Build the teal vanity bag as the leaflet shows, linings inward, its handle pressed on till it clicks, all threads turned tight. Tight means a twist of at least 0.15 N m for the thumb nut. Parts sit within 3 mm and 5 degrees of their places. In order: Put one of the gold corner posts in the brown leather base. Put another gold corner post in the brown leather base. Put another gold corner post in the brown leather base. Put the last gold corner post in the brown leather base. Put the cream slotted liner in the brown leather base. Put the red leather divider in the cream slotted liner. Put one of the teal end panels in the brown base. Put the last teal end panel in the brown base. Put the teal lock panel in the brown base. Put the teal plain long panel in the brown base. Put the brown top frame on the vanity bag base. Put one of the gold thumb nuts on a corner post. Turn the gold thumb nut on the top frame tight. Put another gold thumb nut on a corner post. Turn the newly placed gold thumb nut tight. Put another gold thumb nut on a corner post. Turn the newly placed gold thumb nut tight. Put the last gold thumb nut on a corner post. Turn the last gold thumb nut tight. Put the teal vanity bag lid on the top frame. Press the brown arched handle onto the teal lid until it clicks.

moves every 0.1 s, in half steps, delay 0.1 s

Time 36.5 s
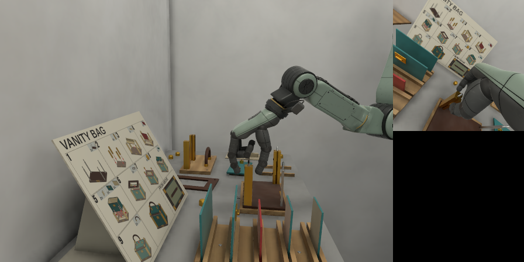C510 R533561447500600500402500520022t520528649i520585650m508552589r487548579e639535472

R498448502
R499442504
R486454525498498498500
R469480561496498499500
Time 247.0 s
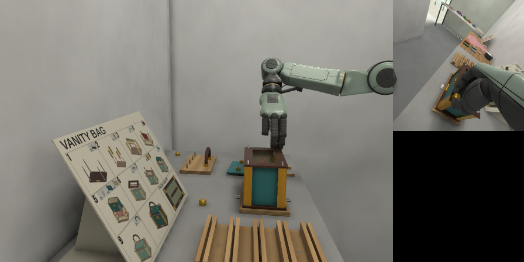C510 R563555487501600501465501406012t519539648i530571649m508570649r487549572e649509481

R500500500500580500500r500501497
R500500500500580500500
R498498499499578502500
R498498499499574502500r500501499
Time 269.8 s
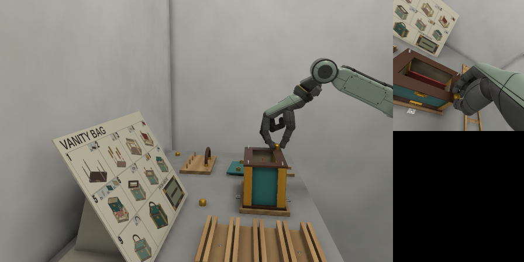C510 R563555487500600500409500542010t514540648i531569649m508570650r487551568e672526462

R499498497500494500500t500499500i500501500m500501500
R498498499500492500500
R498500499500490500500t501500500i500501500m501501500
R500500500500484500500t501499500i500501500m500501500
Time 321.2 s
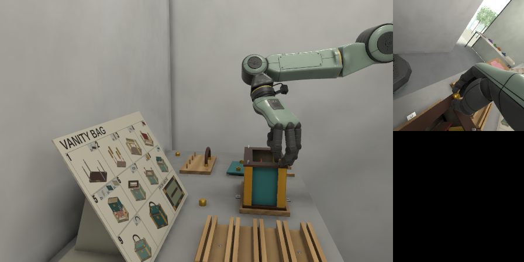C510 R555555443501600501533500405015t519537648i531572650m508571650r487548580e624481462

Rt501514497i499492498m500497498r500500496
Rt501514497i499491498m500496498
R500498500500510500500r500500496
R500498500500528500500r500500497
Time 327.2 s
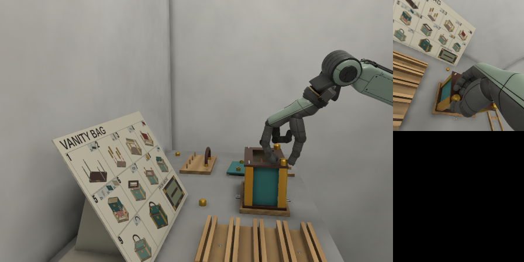C510 R555555443501600500408501540027t520533649i531579649m508580650r487548580e667518448

R497502501497436501500
R500502500498438499500
R500500500498438499500
R497500501498438499500
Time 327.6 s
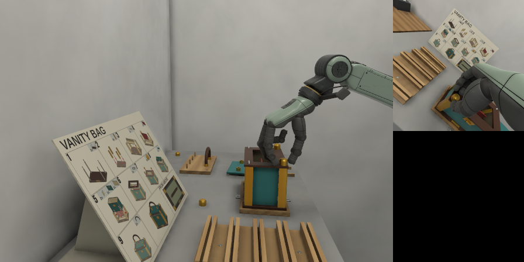C510 R555555443501600500400501492027t520533649i531579649m508580650r487548580e668518453

R497500501498436499500
R500502500498434499500
R500500500498434499500
R500500500498432499500
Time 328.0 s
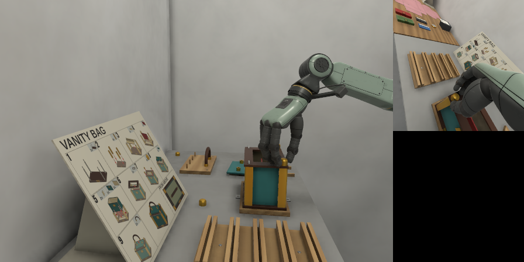C510 R555555443501600501417501445027t520533649i531579649m508580650r487548580e661515458

R499500502498428499500
R499500502498426499500
R498500499499426497500
R500500500499426497500
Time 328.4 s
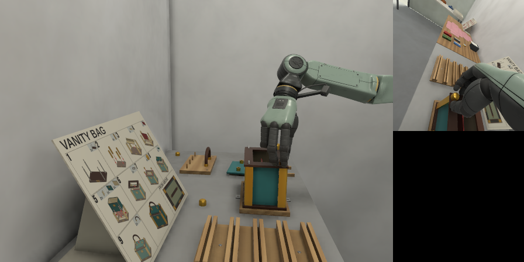C510 R555555443500600501459501409027t520533649i531579649m508580650r487548580e647506462

R500498500499428497500
R500498500498436499500
R500498500500446500500
R500498500501452498500
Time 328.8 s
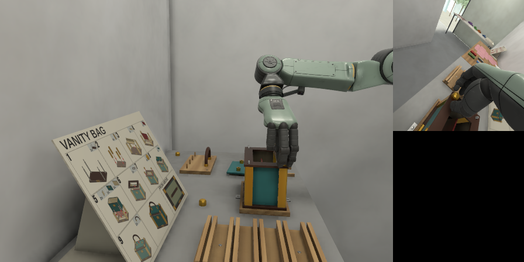C510 R555555443500600500508500400027t520533649i531579649m508580650r487548580e633493463

R500500500501454498500
R500498500500464500500
hold
hold
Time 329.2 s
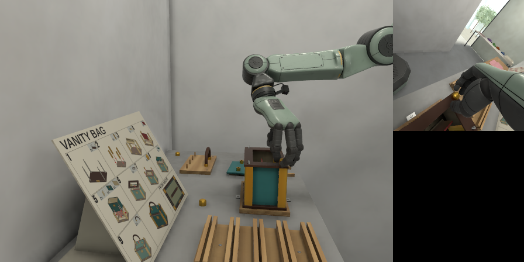C510 R555555443500600500532500405027t520533649i531579649m508580650r487548580e625483462

R502500501500500500500
R500500500
hold
hold
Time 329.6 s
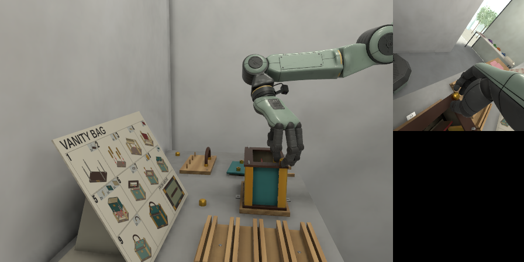C510 R555555443500600500533500405027t520533649i531579649m508580650r487548580e624482462

Rt500503500i500498501m500496500
Rt500505500i500497501m500495500
Ri500496500m500495500
Rt499504500i500494500m500495500
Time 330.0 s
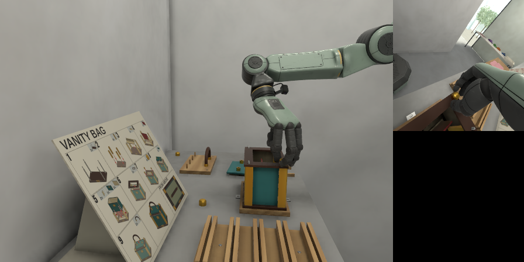C510 R555555443500600501532500405019t520537649i531577650m508575650r487548580e624482462

Rt499504500i500494500m500495500
Rt500504500i500499500m500495500
Rt500499500m500495500
Rt500502499i499496499m500499499
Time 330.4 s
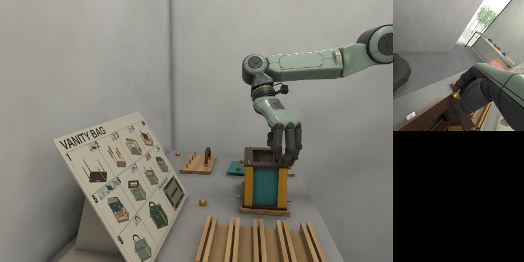C510 R555555443500600501532500405014t519539649i531575651m508570650r487548580e624482462

Rt501508497i499492498m500497498r500500499
Rt501514496i499491498m500496497r500500496
R499500502500512500500m500495498
R499498502500530500500r500500496
R502498501500542500500i498491497r500500497
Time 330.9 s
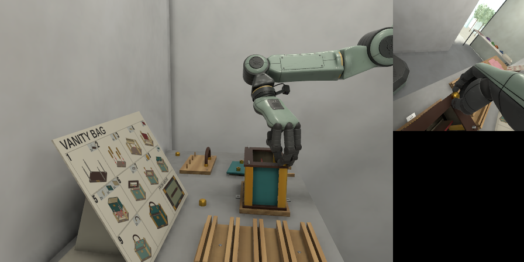C510 R555555443501600501526500403011t519541648i532573651m508569649r487548576e625483462

R502500501500546500500t502512497r500500497
R501500498500552500500t503513496i498490497m500495498r500500497
R500498500500562500500t504515496r500501497
R500500500500568500500t504517495i498490497m500494497r500501497
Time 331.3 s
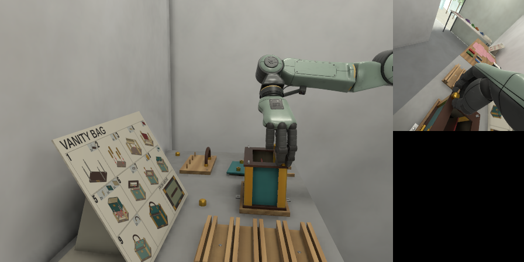C510 R555555443501600501481501402011t518541648i532572650m508569649r487549572e640500463

R501500498499572502500r500501497
R501498498499574502500t504516495
R501498498500574500500r500501498
R501500498502572501500
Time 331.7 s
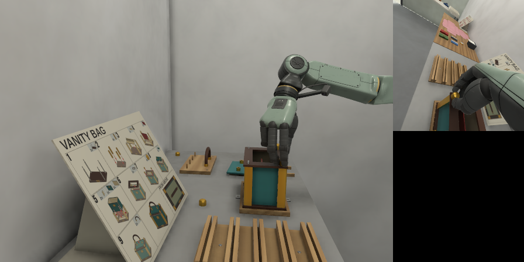C510 R555555443502600499431501428010t518541648i532572650m508568649r487550569e656512460

R499500497502572501500
R499498497500570500500m499495498r499502499
R499498497502564501500
R497500496502562501500
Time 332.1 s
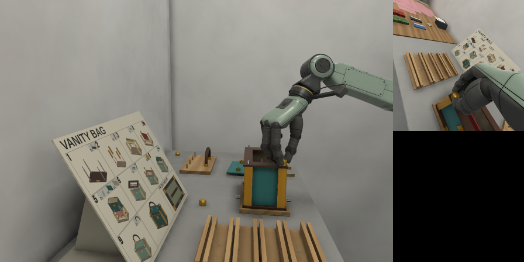C510 R555555443502600499406501467010t518541648i532572650m508568649r486551567e664516456

R496500498502564501500
R498500499502564501500t506517495
R496500498502562501500
R496500498503564499500
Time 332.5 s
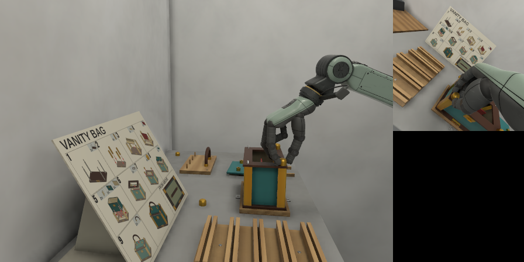C510 R555555443500600498402500521010t518540648i532572650m507567649r486552567e669518450

R496500498501566498500
R496500498501568498500
R496502498503570499500
R496502498503574499500i497490497m500497499
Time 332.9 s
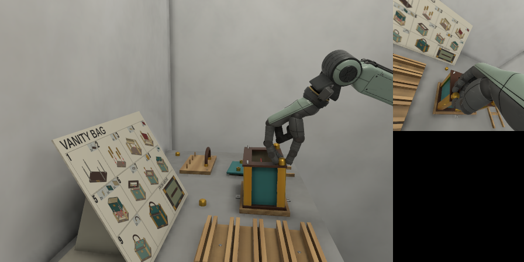C510 R555555443500600498421501562010t518540649i532572650m507567649r486552567e665517446

R498502499502576496500
R497502501502578496500
R496502500502580496500
R497502501502576496500
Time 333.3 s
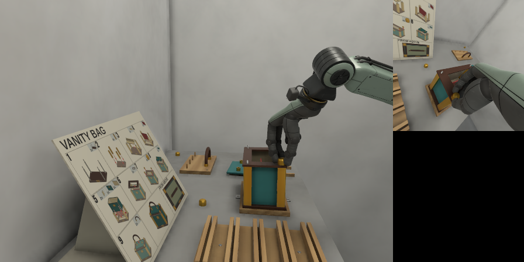C510 R555555443498600498469501595010t518540649i531572650m507567649r486552567e654510440

R496502503502570496500
R496502503501566498500
R498502504501558498500
R498502504500548496500
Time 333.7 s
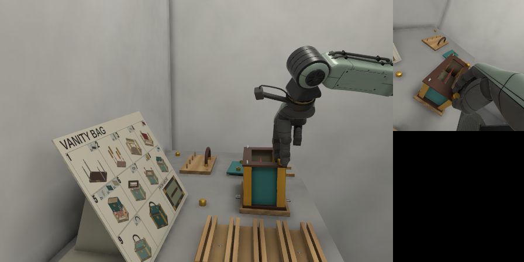C510 R555555443498600500521501598010t517540649i531571650m507567649r486552567e639497435

R498502504499544497500t508518494
R498502504499544497500
R498502504499530497500
R497500505
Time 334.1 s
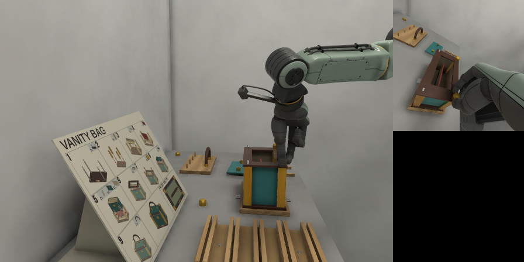C510 R555555442498600501552500585010t518540649i531571650m507568649r486552567e625481434

hold
hold
R500502504498498499500t505512497i499494498m500498499
R498502504498496499500t501503500i500498500m500499500
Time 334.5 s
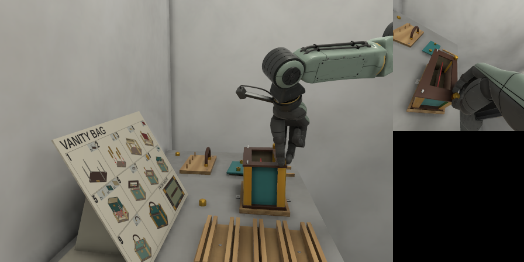C510 R555555443498600500553501585011t518540649i531572650m507568649r486552567e625481434

R498502504499494497500t500499500i500501500m500501500
R498502504499492497500
R498502504499488497500i500502500m500502500
R499500502500484500500t501500500
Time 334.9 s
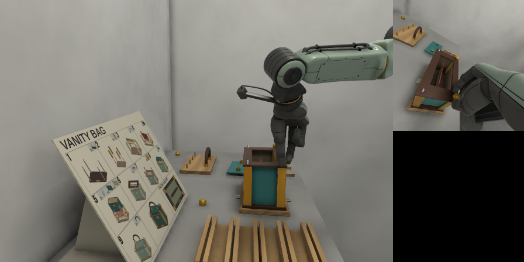C510 R555555443499600500548501588015t517537649i531572650m507570650r486552567e627484434

R497500501500468500500t501497500i500505500m500504500
R499500502501452498500t502494499i500507499m500509499r500498504
R502500501501446498500t502494499m501510499r501497508
R503502499500442500500t501498500i500503500m501507500r501497509
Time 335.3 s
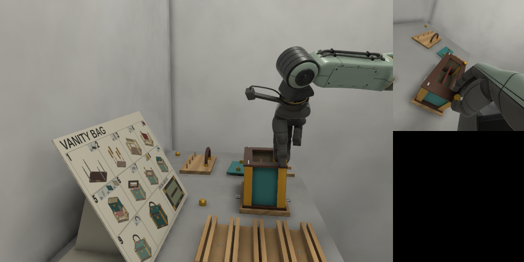C510 R555555443499600499518501598027t519532648i531579650m507578649r486550571e637495435

R503502499500434500500m501501500r501499507
R500500500500426500500r500500505
R500500500500424500500t500501500i500499500m500498500r500500503
R502502501499424502500
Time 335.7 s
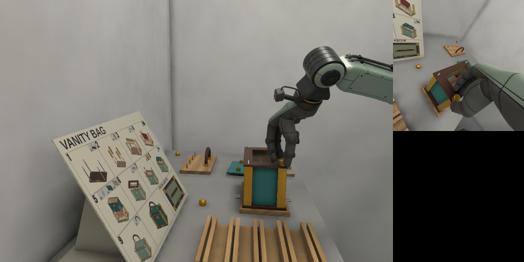C510 R555555443501600499464501593028t519532649i531580650m508580649r487549579e652508439

R502502501499424502500
R500500500499426502500
R500500500499428502500
R500502500500430500500
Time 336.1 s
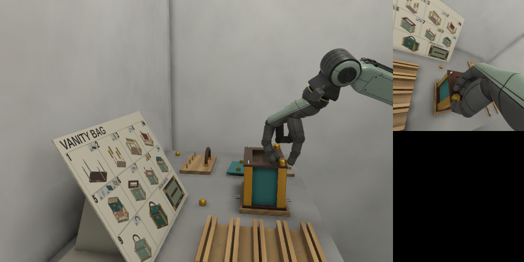C510 R555555443500600499419501558027t519532649i531579650m508579649r487549579e665516446

R500502500500434500500
R497502501497436501500
R497502501497438501500
R500502500498438499500
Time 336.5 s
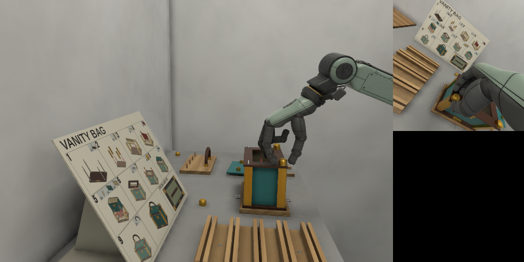C510 R555555443500600500401500512027t519532649i531579650m508579649r487549579e668518451

R500500500498436499500
R499500502498436499500
R499502502498436499500
R500500500498434499500
